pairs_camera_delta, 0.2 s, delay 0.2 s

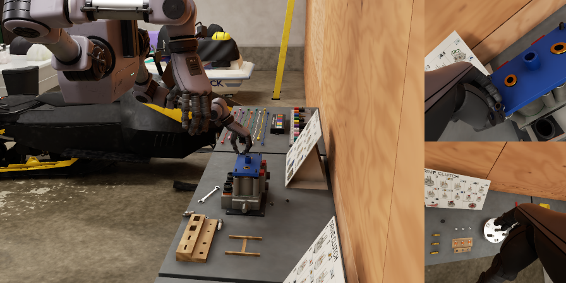R -59 -67 1096, -33 75 57, 63 63 -46, 96, tips 15 -12 123, 26 105 124, 5 106 125, -16 106 122, -40 102 103. L 127 43 2153, 1 94 33, -99 -3 13, 15, tips 15 -32 124, 22 -62 125, 5 -62 125, -11 -41 63, -27 -38 57. Base. Camera 1753, -2 -94 -33

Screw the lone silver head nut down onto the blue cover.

R: position x=+0 y=+0 z=+0 thumb thumb_x=+0 thumb_y=+0 thumb_z=+0 | L: position x=+1 y=+1 z=-1 rotation rx=-0.8 ry=-45.0 rz=-16.7 grip=+1 thumb thumb_x=+0 thumb_y=+1 thumb_z=+0 index index_x=+0 index_y=+1 index_z=+0 middle middle_x=+0 middle_y=+0 middle_z=+1 ring ring_x=+0 ring_y=+0 ring_z=+2 little little_x=+0 little_y=+0 little_z=+2 | base forward=+0 left=+0 turn_left=+0.0
